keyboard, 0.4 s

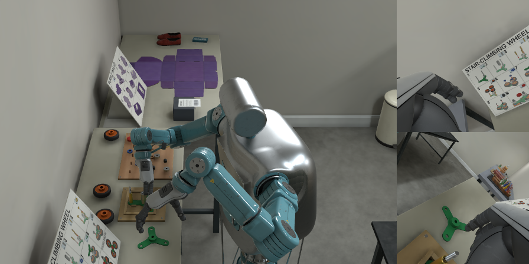R -184 1342 1496, -1 100 -6, 12 -5 -99, 70, tips 15 -11 123, 16 105 124, 6 42 78. L -95 1015 1016, 0 100 0, 96 0 29, 96, tips 15 12 123, 21 -106 124, 4 -106 125. Base. Camera 1437, 0 58 82, 100 0 0

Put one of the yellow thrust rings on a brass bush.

R> a7 r9 w21 i1 q1 l6 x15 thumb 0 13 1 index -1 -13 1 middle 0 1 -1
